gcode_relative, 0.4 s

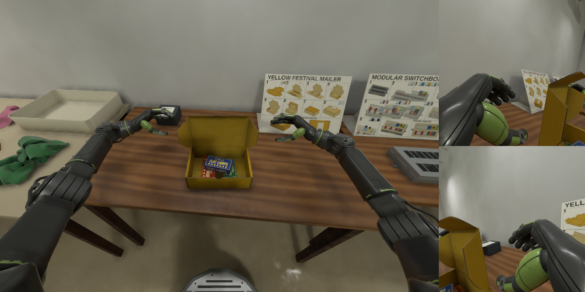R 598 -229 180, 8 92 -39, 81 17 57, 58, tips 14 10 124, 21 83 125, 4 83 125, -12 84 122, -27 86 109. L 633 207 182, -6 -92 -39, -77 29 -57, 58, tips 15 -11 125, 21 -83 125, 4 -83 125, -13 -84 122, -26 -83 111. Base. Head 0 45. Camera 106 -5 587, 71 0 -71, 0 -100 0

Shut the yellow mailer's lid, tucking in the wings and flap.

T1 G91 G1 X0.0 Y2.7 Z1.2 A0.0 B0.0 C0.0 S58.2
T2 G91 G1 X-0.2 Y3.1 Z-0.5 A0.0 B0.0 C0.0 S57.7
M100 (base) -0.1 0.7 0.0
